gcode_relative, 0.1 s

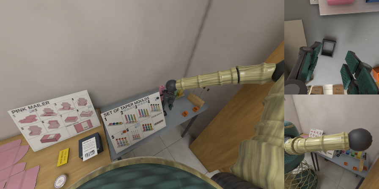R 631 -298 91, 0 0 -100, -3 -100 0, 52. Base. Camera 133 -13 721, 73 -11 -67, -15 -99 0

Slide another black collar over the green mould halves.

G91 G1 X-0.7 Y3.2 Z-6.3 A-0.1 B0.1 C1.2 S52.0
